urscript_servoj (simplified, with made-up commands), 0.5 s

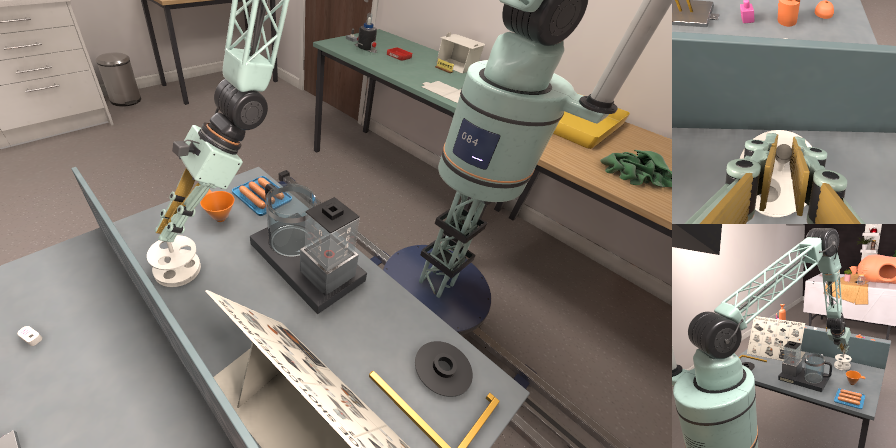R joints 19 61 103 -18 -23 8, 958 -274 142, 61 -8 -79, -13 -99 0, 16. Torso joints 344. Camera 1118 428 767, -53 -52 -68, -75 66 7
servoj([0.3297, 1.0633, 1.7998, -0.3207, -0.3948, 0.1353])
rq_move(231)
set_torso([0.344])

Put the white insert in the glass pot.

servoj([0.3236, 0.9756, 1.8636, -0.2965, -0.3747, 0.1347])
rq_move(241)
